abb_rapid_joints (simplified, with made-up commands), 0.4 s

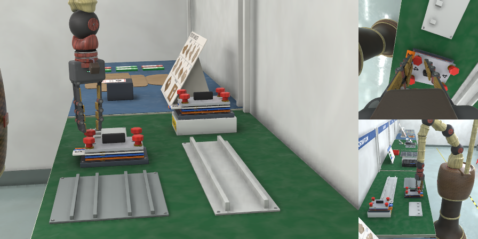R joints -15 36 19 123 -25 1 -69, 416 100 897, 0 -1 -100, 95 32 0, 36. Torso joints 385. Base. Camera 469 -1563 1277, 12 97 -22, 99 -12 -2
MoveAbsJ [-14.8,36.2,19.2,123.1,-25.4,1.3,-68.6], v10, fine, tool0;
g_MoveTo 35.8;
Set_torso [384.9];
Set_base [0.0,0.0,0.0];

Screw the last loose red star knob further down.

MoveAbsJ [-14.5,37.7,19.2,122.7,-51.6,-0.2,-94.1], v30, fine, tool0;
Set_base [0.1,0.1,0.0];
